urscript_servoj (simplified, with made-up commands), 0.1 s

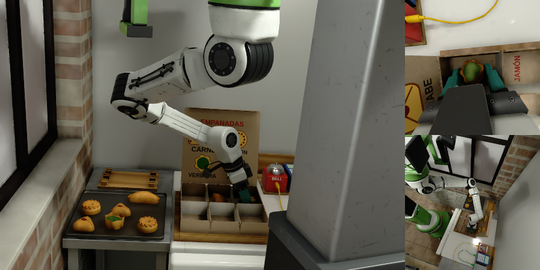R joints -33 69 123 96 -78 -41 35, 658 -219 39, -7 -40 -91, -98 19 0, 59. Torso joints 601. Base. Camera -514 373 696, 89 -32 -33, -32 -95 7
servoj([-0.5783, 1.2025, 2.1459, 1.6670, -1.3543, -0.7138, 0.6092])
rq_move(96)
set_torso([0.601])
set_base([0.000, 0.000, 0.0000])

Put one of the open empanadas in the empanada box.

servoj([-0.5781, 1.2033, 2.1459, 1.6680, -1.3534, -0.7146, 0.6077])
rq_move(90)
set_base([0.000, 0.000, 0.0001])
